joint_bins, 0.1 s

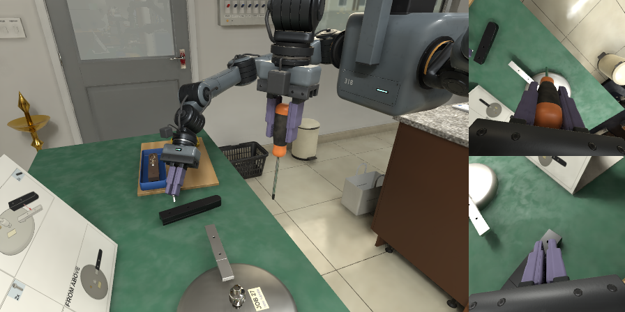R joints 76 18 -83 60 -42 -1 -106, 719 2 72, 44 55 -71, 78 -62 0, 8. L joints 135 28 -127 87 -78 37 171, 545 233 297, 5 0 -100, -50 87 -3, 30. Torso joints 393. Base. Camera 827 649 499, -36 -81 -45, -91 41 0

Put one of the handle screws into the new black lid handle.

129 121 127 118 129 131 126 0 128 128 128 128 128 128 128 0 128 128 128 128
